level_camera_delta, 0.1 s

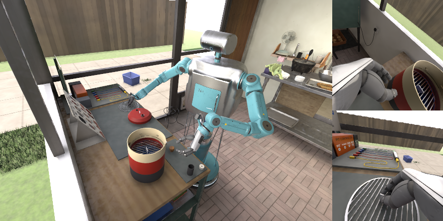R -315 800 1316, -52 84 -14, -26 0 96, 2, tips 16 36 124, 21 52 125, 4 52 125. L 94 611 604, -83 50 24, -5 -49 87, 28, tips 15 -26 124, 21 -68 126, 5 -68 125. Base. Camera 832, 3 55 84, 100 -5 0

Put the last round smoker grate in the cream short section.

R500497499500500500498t501518494i499492496m501494497 L500500500500500500501t500500501i500500500m500500500 B500500500
